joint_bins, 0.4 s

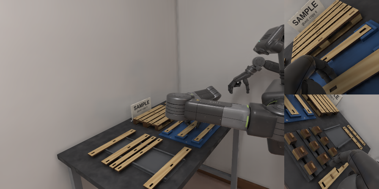R joints 113 108 -78 121 104 -75 -8, 347 -436 125, 0 0 -100, 92 39 0, 87, tips 15 -5 124, 24 95 126, 6 99 125, -10 40 66, -21 39 60. L joints 107 19 -96 116 56 -90 99, 469 -1 25, 1 1 -100, -100 -2 -1, 33, tips 15 -23 125, 24 -71 126, 6 -71 126, -10 -42 56, -22 -42 51. Torso joints 170. Base. Camera 14 907 502, 65 -71 -27, -75 -66 -8

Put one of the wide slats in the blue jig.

116 77 114 111 162 140 56 140 128 140 128 128 117 128 128 117 128 128 128 128 128 128 128 129 128 130 128 130 127 127 107 128 131 128 128 125 128 128 125 128 128 128 128 128 128 128 128 128 128 128
